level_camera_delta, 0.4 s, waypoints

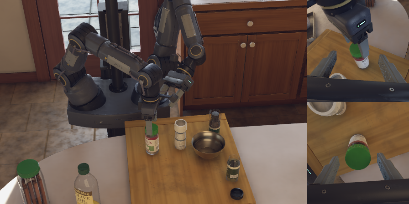R -33 1152 1380, 0 100 0, -20 0 -98, 71. L 18 1091 1448, -57 52 -64, -58 29 76, 79. Camera 1303, -1 60 80, 100 2 0

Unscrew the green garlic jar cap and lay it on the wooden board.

R501514500500500500460 L500500500
